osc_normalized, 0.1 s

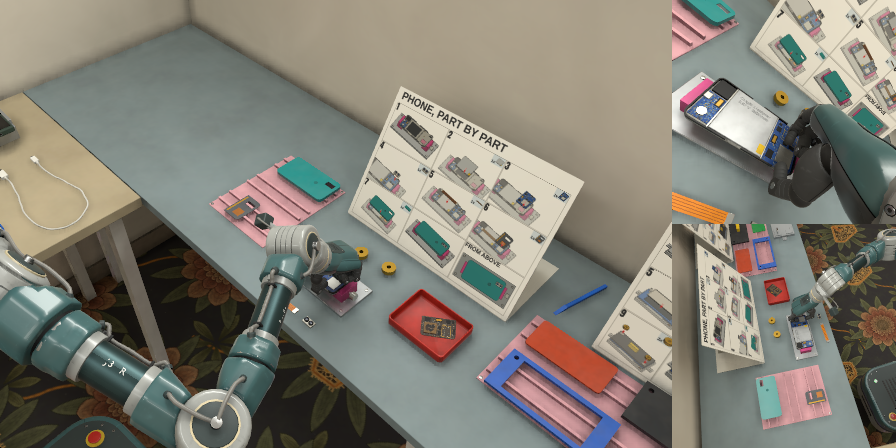R 542 -349 855, 0 0 -100, 100 -8 0, 13, tips 17 27 107, 18 67 108, 6 43 74, -10 40 66, -21 39 60. Base. Camera -52 -857 1798, 54 46 -71, 65 -76 0

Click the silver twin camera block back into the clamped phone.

[-0.016, 0.001, 0.026, 0.000, 0.000, 0.000, 0.75, 0.001, 0.005, -0.007, 0.000, 0.000, 0.000, 0.000, 0.000, 0.000, 0.000, 0.000, 0.000, 0.000, 0.000, 0.000, 0.000, 0.000, 0.000]
